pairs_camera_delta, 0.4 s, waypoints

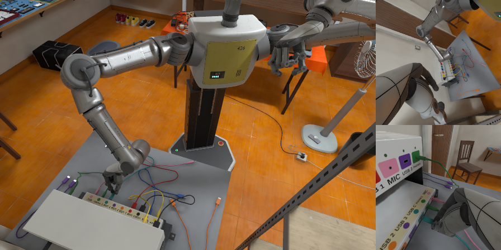R -311 278 879, -7 92 38, -96 -16 22, 0, tips 17 43 135, 17 59 136, 7 47 75, -11 44 67. L 300 -151 629, 6 95 32, 100 -8 5, 16, tips 16 -28 122, 17 -74 124, 7 -47 80, -11 -44 72. Base. Camera 923, 4 -65 -76

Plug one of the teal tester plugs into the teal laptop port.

R: position x=-1 y=+4 z=-4 rotation rx=-0.3 ry=-0.1 rz=+0.0 thumb thumb_x=+1 thumb_y=+8 thumb_z=-3 index index_x=+1 index_y=-8 index_z=-3 middle middle_x=+0 middle_y=+0 middle_z=+0 ring ring_x=+0 ring_y=+0 ring_z=+0 | L: position x=+0 y=+0 z=+0 grip=-1 thumb thumb_x=+0 thumb_y=+0 thumb_z=+0 index index_x=+0 index_y=+0 index_z=+0 middle middle_x=+0 middle_y=+0 middle_z=+0 ring ring_x=+0 ring_y=+0 ring_z=-1 | base forward=+0 left=+0 turn_left=+0.0
